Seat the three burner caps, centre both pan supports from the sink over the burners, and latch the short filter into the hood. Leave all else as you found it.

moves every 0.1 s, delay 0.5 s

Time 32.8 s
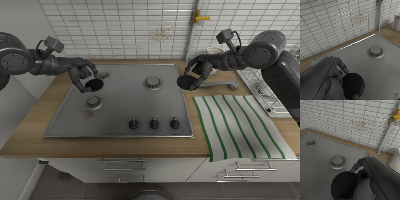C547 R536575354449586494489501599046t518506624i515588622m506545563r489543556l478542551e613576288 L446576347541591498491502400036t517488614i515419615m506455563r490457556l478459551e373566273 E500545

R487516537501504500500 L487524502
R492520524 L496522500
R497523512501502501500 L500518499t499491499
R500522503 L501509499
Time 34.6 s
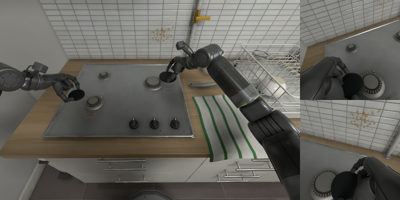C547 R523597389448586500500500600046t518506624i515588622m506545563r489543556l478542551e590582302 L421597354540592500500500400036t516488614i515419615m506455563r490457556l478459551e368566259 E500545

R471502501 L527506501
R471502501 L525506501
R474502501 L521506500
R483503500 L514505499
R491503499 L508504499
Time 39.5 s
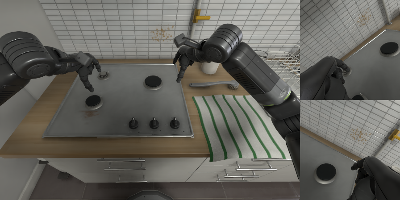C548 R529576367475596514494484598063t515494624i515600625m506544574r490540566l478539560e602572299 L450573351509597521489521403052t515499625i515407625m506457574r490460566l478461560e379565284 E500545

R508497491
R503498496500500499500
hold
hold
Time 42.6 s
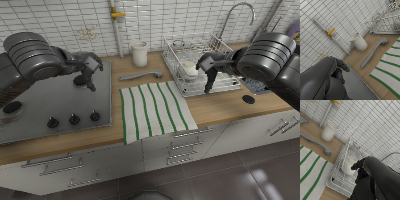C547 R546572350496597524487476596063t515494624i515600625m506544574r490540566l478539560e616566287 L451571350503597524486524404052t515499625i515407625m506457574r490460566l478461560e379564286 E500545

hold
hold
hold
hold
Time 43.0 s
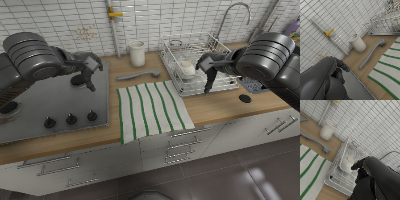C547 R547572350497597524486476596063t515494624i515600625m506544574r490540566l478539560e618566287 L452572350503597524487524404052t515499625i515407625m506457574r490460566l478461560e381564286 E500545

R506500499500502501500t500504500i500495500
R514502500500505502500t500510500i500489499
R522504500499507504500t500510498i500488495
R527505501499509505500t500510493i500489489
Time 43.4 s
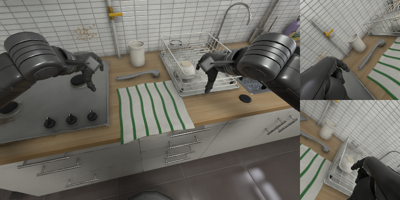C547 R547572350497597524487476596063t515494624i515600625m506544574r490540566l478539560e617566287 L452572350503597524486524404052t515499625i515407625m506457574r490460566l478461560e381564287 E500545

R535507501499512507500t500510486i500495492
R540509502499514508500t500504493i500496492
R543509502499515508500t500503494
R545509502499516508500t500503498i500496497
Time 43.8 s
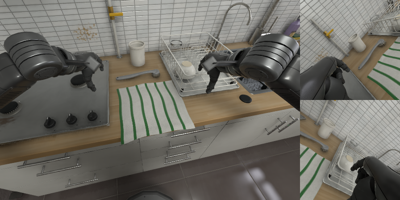C547 R550572350496597524490476597056t515498625i515594625m506544574r490540566l478539560e619566285 L452572350503597524486524404052t515499625i515407625m506457574r490460566l478461560e381564286 E500545

R546510502499516508500t498502497i500500499
R545510502498516508500t500501497i500500499
R545509502498516508500t500499499
R545509502499516508500
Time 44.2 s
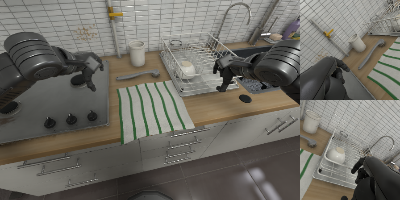C547 R563576351491597523508477597037t515511614i515583615m506544574r490540566l478539560e626567275 L452572350503597524486524404052t515499625i515407625m506457574r490460566l478461560e381564286 E500545

R546510502499516509500
R545510502499516509500
R545509502499516508500
R544509502498516508500
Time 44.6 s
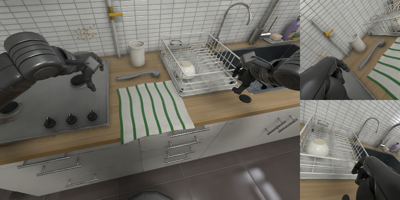C547 R582580352485596524532482593035t514513612i515581612m506544574r490540566l478539560e632564262 L452571350503597524486524404052t515499625i515407625m506457574r490460566l478461560e381564287 E500545

R543511502498516508500
R537513502499514507500
R525518501499509504500
R513523500500504502500
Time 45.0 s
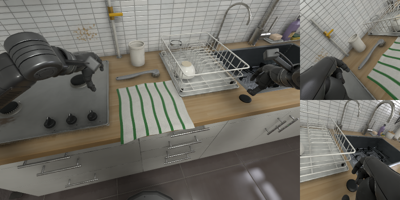C547 R600584354478594526554489583035t515512611i515581612m506544574r490540566l478539560e635559252 L452571350503597524486524404052t515499625i515407625m506457574r490460566l478461560e381564287 E500545

R504523500
R500518500
R498509500
hold
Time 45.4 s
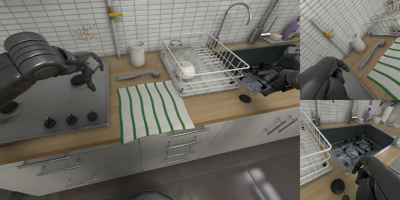C547 R618589355473592529572499570035t515512611i515581612m506544574r490540566l478539560e636556248 L452571350503597524486524404052t515499625i515407625m506457574r490460566l478461560e381564287 E500545

hold
hold
hold
hold
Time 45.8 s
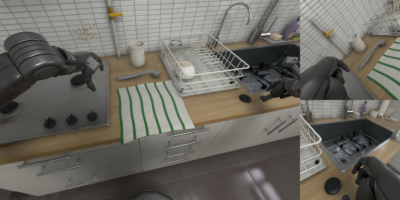C547 R621598355472591530574500567035t515512611i515581612m506544574r490540566l478539560e636557247 L452571350503597524486524404052t515499625i515407625m506457574r490460566l478461560e381564287 E500545

R498498500
hold
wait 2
R496503504
R492508509e497509512
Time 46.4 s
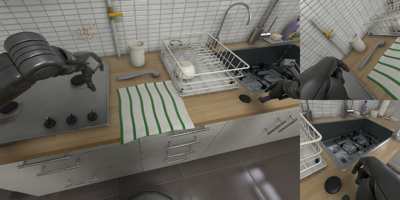C547 R621599355473591530574500567035t515512611i515581612m506544574r490540566l478539560e636557247 L452571350503597524486524404052t515499625i515407625m506457574r490460566l478461560e381564287 E500545

R488513513
R487515515
R487516514
R489514513
R493511508
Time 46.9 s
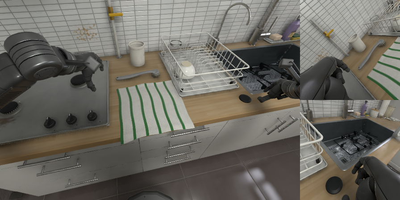C547 R620600357472591530574500567035t515512611i515581612m506544574r490540566l478539560e636558248 L452571350503597524486524404052t515499625i515407625m506457574r490460566l478461560e381564287 E500545

R496510504
R498510501
R498510500
R499509500
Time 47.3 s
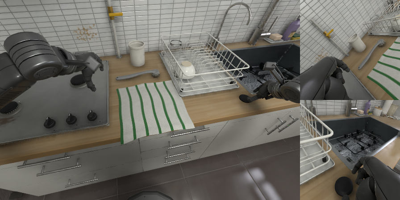C547 R615607362473591530574500567035t515512611i515581612m506544574r490540566l478539560e634564254 L452571350503597524486524404052t515499625i515407625m506457574r490460566l478461560e381564287 E500545

R499508499
R500505499
hold
hold
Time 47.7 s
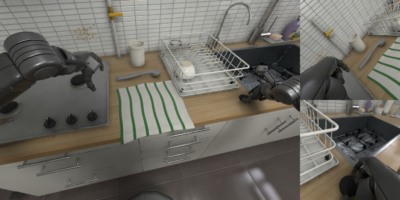C547 R614612364473591530574500567035t515512611i515581612m506544574r490540566l478539560e632568257 L452571350503597524486524404052t515499625i515407625m506457574r490460566l478461560e381564287 E500545

Rt500503497i501497496
Rt500505496i501495496
R499501500t500505496
Rt499500501i500499500
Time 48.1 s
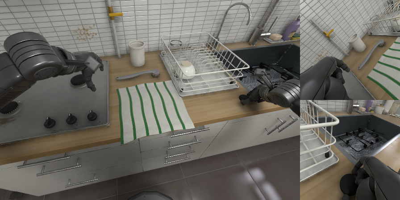C547 R614614364472591530574500567035t516512611i515581612m506544574r490540566l478539560e632569257 L452571350503597524486524404052t515499625i515407625m506457574r490460566l478461560e381564287 E500545

Rt499501502i500497500m500500498r500500499l501500499
Rt499504502i500494500m500500497r500500497l501500497
Rt500506500i501493499
Rt500503500i500496500m500500497r500500497
Ri500497499m500500497r500500497l501500497
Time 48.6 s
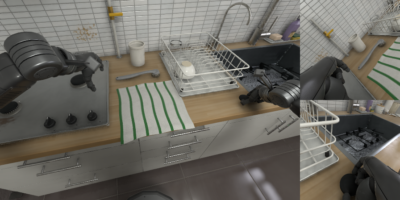C547 R614615364472591530574500567031t516515608i516579608m506544574r490540566l478539560e632569257 L452572350503597524486524404052t515499625i515407625m506457574r490460566l478461560e381564287 E500545

Rm500500497
Rm500500497r500501497l500501498
R499499499
hold
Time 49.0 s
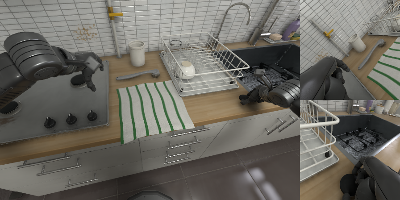C547 R614614365473591530574500567031t516515610i516578609m506544572r490540564l479539557e632569257 L452571350503597524486524404052t515499625i515407625m506457574r490460566l478461560e381564287 E500545

hold
hold
R500498500
hold
hold
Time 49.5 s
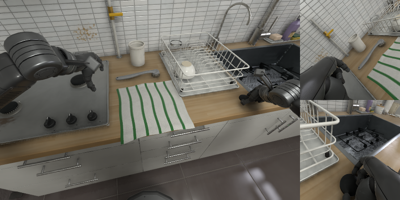C547 R614614364473591530574500567031t516515610i516578608m506544567r490541560l479540554e632569257 L452571350503597524486524404052t515499625i515407625m506457574r490460566l478461560e381564287 E500545

R499498499l500501500
Rt501504499i500497500
Rm500500499r500501499l500501499
Rt501505499i501496499m500501498r500501498
R499498500i500495499l500500498
R499495500t500505499i501494498m500501498r500501498
R499492500m500500498l500501498
R500488499m500500498r499501498
R499486499t500506499
R499481499
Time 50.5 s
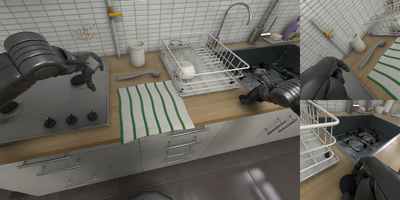C547 R614614364473591530574500567030t516516609i516578609m506544566r490542559l478541553e632569257 L452571350503597524486524404052t515499625i515407625m506457574r490460566l478461560e381564287 E500545

R499476499
R500469499
R498464499
R491463497500497500500
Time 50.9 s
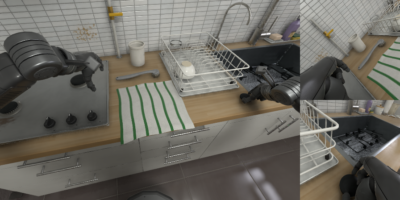C547 R614611364473591530574500567030t516516609i516577609m506545564r490543557l478542551e632568257 L452571350503597524486524404052t515499625i515407625m506457574r490460566l478461560e381564287 E500545

R481467495500493500500
R468473491500488500500
R457481488500484499500
R452485487501481499500
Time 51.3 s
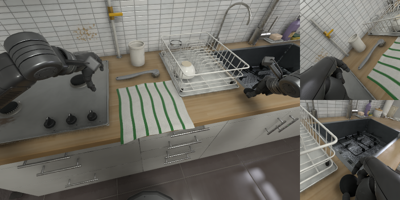C547 R614601364473591530574500567030t516516609i516577609m506545563r489543556l478542551e633566257 L452571350503597524486524404052t515499625i515407625m506457574r490460566l478461560e381564287 E500545

R451486487501481500500e499497504
R451486487501481501500
R452486487500481500500
R452486487500481500500
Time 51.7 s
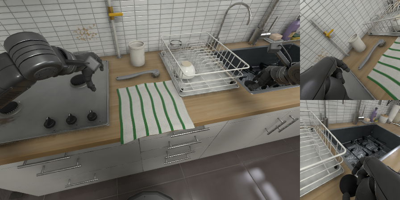C547 R604589362469591527566500575030t516516609i516577609m506545563r489543556l478542551e633564258 L452571350503597524486524404052t515499625i515407625m506457574r490460566l478461560e381564287 E500545

R451485487501482500500
R451485487501482500500
R452486487500482500500
R453486488500482500500
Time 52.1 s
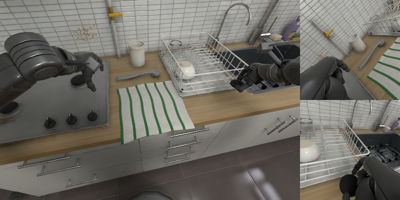C547 R587584357465591520546498589030t516516609i516577609m506545563r489543556l478542551e632563260 L452572350503597524486524404052t515499625i515407625m506457574r490460566l478461560e381564287 E500545

R455487488500482500500
R461488489501484501500
R466490491501487501500
R474492493500491500500
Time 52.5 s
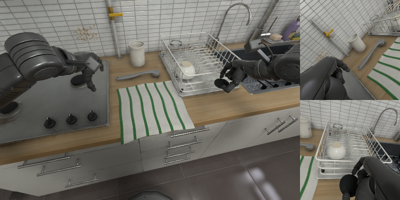C547 R565578351461591510518497598030t516516609i516577609m506545563r489543556l478542551e629566267 L452572350503597524486524404052t515499625i515407625m506457574r490460566l478461560e381564287 E500545

R481494494500493500500
R490496496
hold
hold
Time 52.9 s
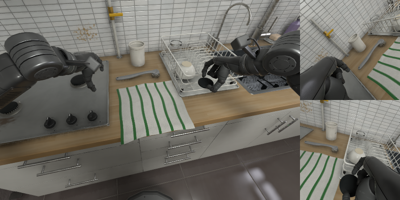C547 R547573346459591501494496600030t516516609i516577609m506545563r489543556l478542551e624568277 L452572350503597524486524404052t515499625i515407625m506457574r490460566l478461560e381564286 E500545

hold
hold
hold
R501499499
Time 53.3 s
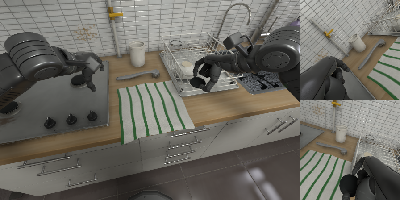C547 R540572344459591498486496599030t516516609i516577609m506545563r489543556l478542551e620569282 L452572350503597524486524404052t515499625i515407625m506457574r490460566l478461560e381564286 E500545

hold
Rt500506498i500495499
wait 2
B501502502
B503509508
R499499499 B506518518
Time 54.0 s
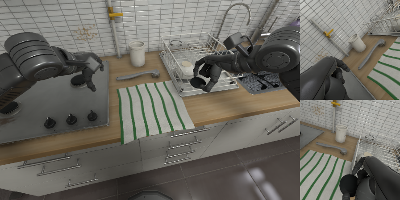C547 R541572344459591498486496599030t516516609i516577609m506545563r489543556l478542551e620569282 L452572350503597524486524404052t515499625i515407625m506457574r490460566l478461560e381564286 E500545

B508529528
B511538537
B513547545
B515555552
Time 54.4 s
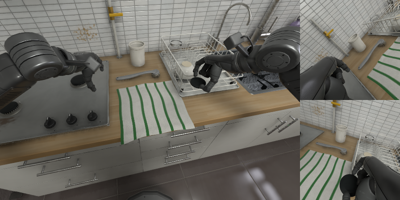C547 R541572344459591498486496599030t516516609i516578609m506545563r489543556l478542551e620569282 L452572350503597524486524404052t515499625i515407625m506457574r490460566l478461560e381564287 E500545

B516560557
B518564562
B518567565
B518570567
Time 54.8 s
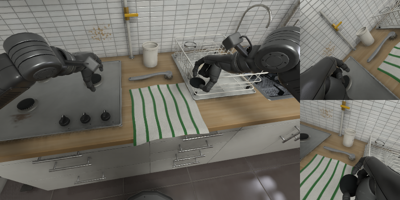C547 R540572344459591498487496599030t516516609i516578609m506545563r489543556l478542551e619569283 L451572350503597524486524404052t515499625i515407625m506457574r490460566l478461560e379564286 E500545

B518570567
B518567565
B517564562
B515558556
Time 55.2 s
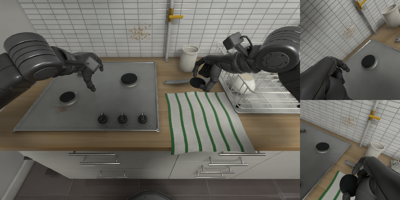C547 R540572344459591498486496599030t516516609i516578609m506545563r489543556l478542551e615569286 L452572350503597524486524404052t515499625i515407625m506457574r490460566l478461560e376564284 E500545

B514553551
B513544542
B511536534
B508527527
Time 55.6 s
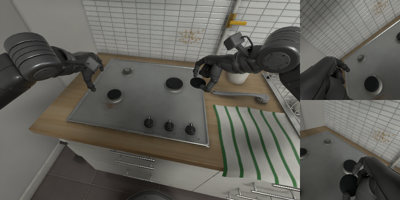C547 R541572344459591498486497599030t516516609i516578609m506545563r489543556l478542551e616569285 L452572350503597524486524404052t515499625i515407625m506457574r490460566l478461560e376564284 E500545

B505517517
hold
hold
hold
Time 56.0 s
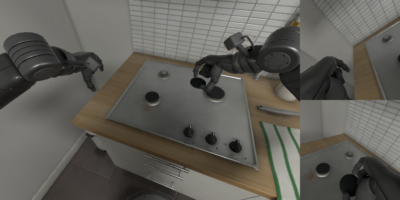C547 R541572343460591498486497599030t516516609i516578609m506545563r489543556l478542551e622569281 L452572350503597524486524404052t515499625i515407625m506457574r490460566l478461560e382564286 E500545

hold
hold
hold
hold
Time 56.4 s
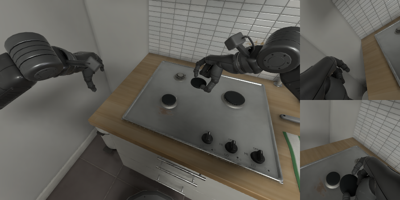C547 R541572344460591498486497599030t516516609i516578609m506545563r489543556l478542551e622569281 L453572350503597524486524404052t515499625i515407625m506457574r490460566l478461560e383564286 E500545

hold
hold
R502501506500502500500
R503503514500505500500
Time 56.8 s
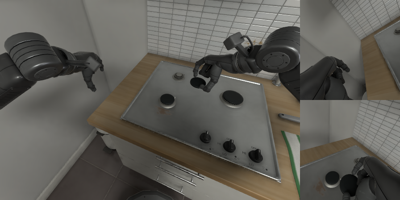C547 R541572344459591498487496599030t516516609i516578609m506545563r489543556l478542551e620569282 L452572350503597524486524404052t515499625i515407625m506457574r490460566l478461560e381564287 E500545

R504506523500507500500
R506508530499509500500
R508510539499512500500
R509512545499514500500
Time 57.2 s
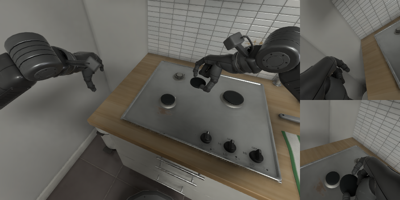C547 R541572344459591498486496599030t516516609i516578609m506545563r489543556l478542551e620569282 L452572350503597524486524404052t515499625i515407625m506457574r490460566l478461560e381564286 E500545

R510513548500515500500
R511513549500516500500
R511513550500516500500
R510513550500516500500
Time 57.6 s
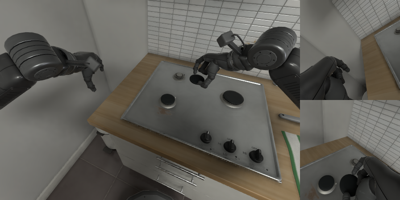C547 R542574353459591501495497600030t516516609i516578609m506545563r489543556l478542551e618570285 L452572350503597524486524404052t515499625i515407625m506457574r490460566l478461560e381564286 E500545

R510513548500516500500
R509514543500514499500e477497518
R506520530500510499500e484500511
R504523516501506500500
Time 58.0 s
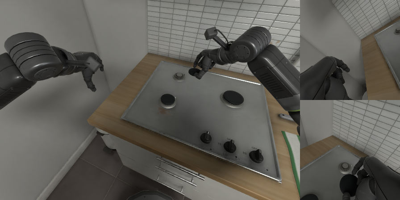C547 R547580373460591507516499599030t516516609i516578609m506545563r489543556l478542551e610572292 L452572350503597524486524404052t515499625i515407625m506457574r490460566l478461560e381564286 E500545

R502523505
R501519500
R500510499
hold
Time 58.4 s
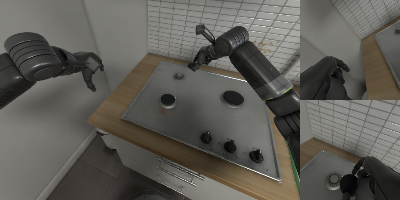C547 R551587393462591514536501593030t516516609i516578609m506545563r489543556l478542551e600572300 L452572350503597524486524404052t515499625i515407625m506457574r490460566l478461560e381564286 E500545

hold
hold
hold
hold
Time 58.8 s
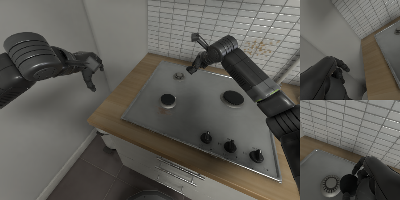C547 R552595398462591516541501591030t516516609i516578609m506545563r489543556l478542551e598575301 L452572350503597524486524404052t515499625i515407625m506457574r490460566l478461560e381564286 E500545

R495502502
R488505506
R481508510
R478509512
R479510510
R484509508
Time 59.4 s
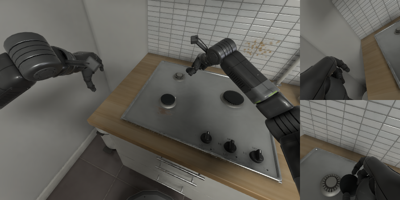C547 R551597398463591517541500591030t516516609i516578609m506545563r489543556l478542551e598575301 L452572350503597524486524404052t515499625i515407625m506457574r490460566l478461560e381564286 E500545

R491507504
R495506502
R498506500
R499506500
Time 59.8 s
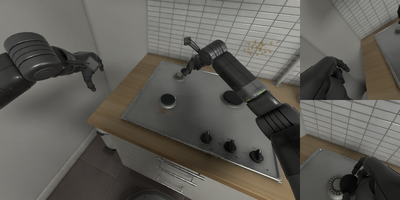C547 R546600401463591516541500591030t516516609i516578609m506545563r489543556l478542551e592576304 L452572350503597524486524404052t515499625i515407625m506457574r490460566l478461560e381564286 E500545

R500506499
R500506499
R501506499
R501505499
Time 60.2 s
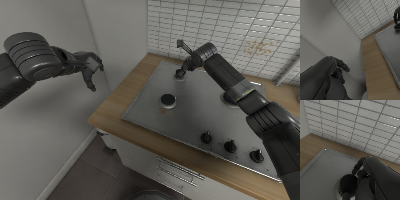C547 R540604404463591516541500591030t516516609i516578609m506545563r489543556l478542551e587577306 L452572350503597524486524404052t515499625i515407625m506457574r490460566l478461560e381564286 E500545

R501503499
hold
hold
Rt500503500i500497500
